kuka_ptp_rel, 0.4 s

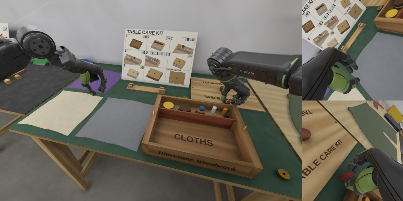R joints 111 13 -123 60 -90 97 -61, 609 -215 51, 0 -1 -100, 17 -99 1, 25, tips 14 27 125, 24 67 126, 6 67 125, -10 41 66, -21 39 60. L joints 113 74 -91 108 96 -72 10, 464 318 129, 0 0 -100, -90 43 0, 18, tips 14 -31 124, 24 -64 126, 6 -63 125, -10 -40 66, -21 -40 59. Torso joints 233. Base. Camera 106 21 413, 76 17 -63, 22 -97 0

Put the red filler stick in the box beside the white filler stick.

R: GRIP(4.5)
R: SET_thumb({thumb_x 0.2, thumb_y 7.3, thumb_z 0.1})
R: SET_index({index_x -0.5, index_y -9.7, index_z -0.4})
R: SET_middle({middle_x 0.0, middle_y -6.6, middle_z 0.1})
L: GRIP(17.5)
